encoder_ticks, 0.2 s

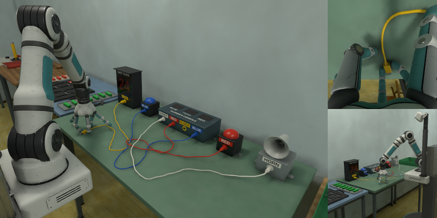R joints -48 21 118 0 42 -167, 370 340 14, 0 0 -100, -82 -57 0, 50, tips 0 -33 146, 112 -37 130, 20 27 147, -20 26 146, -112 -37 129. Torso joints 562. Base. Camera -67 -647 582, 65 64 -41, 70 -71 2
1507,2288,3385,2048,2521,142,50,0,-33,146,112,-37,130,20,27,147,-20,26,146,-112,-37,129,562,0,0,2048

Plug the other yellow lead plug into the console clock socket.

1507,2291,3388,2049,2513,142,43,0,-29,146,113,-37,128,17,23,147,-17,23,146,-112,-37,129,561,0,0,2048
